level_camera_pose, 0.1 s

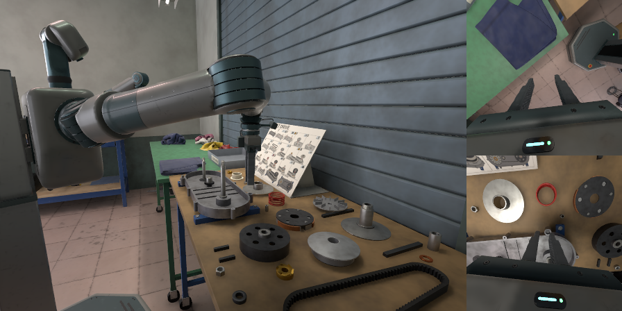R 58 268 817, -1 100 1, 12 1 -99, 25. L -509 123 1366, 0 100 0, -17 0 -99, 56. Base. Camera 1188, 0 21 98, 100 1 0
R514567454499600501512501401025 L373531592500600500483500401056 B500500500

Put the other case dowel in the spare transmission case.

R527570444500600500514500401025
